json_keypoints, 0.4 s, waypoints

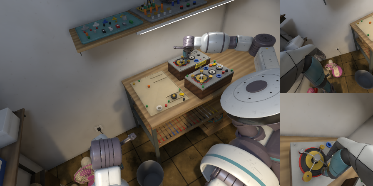R 782 -514 139, 0 0 -100, 45 -89 0, 16, tips 21 32 154, 23 83 155, 9 54 93. L 515 457 291, 0 0 -100, -100 0 0, 119, tips 21 14 152, 30 -130 154, 6 -130 154. Base. Camera 130 503 944, 59 -42 -69, -69 -71 -16
{"right": {"points": [781.9, -514.3, 259.3, 773.9, -498.2, 139.3, 790.1, -530.5, 139.3], "thumb": [21.2, 32.4, 153.6], "index": [22.8, 83.5, 154.7], "middle": [8.6, 54.3, 92.9]}, "left": {"points": [515.0, 457.0, 411.2, 445.2, 457.0, 291.4, 584.2, 457.1, 291.0], "thumb": [21.4, 13.5, 151.9], "index": [29.9, -129.6, 153.6], "middle": [5.8, -130.1, 154.5]}, "base": [0.0, 0.0, 0.000]}

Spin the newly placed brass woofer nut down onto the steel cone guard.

{"right": {"points": [749.7, -536.6, 261.3, 741.8, -520.1, 141.4, 757.8, -552.1, 141.2], "thumb": [21.3, 34.1, 153.0], "index": [22.2, 83.1, 155.3], "middle": [8.6, 54.3, 93.0]}, "left": {"points": [512.1, 455.9, 412.6, 442.5, 455.9, 292.6, 581.5, 456.0, 292.5]}, "base": [0.0, -0.2, 0.000]}
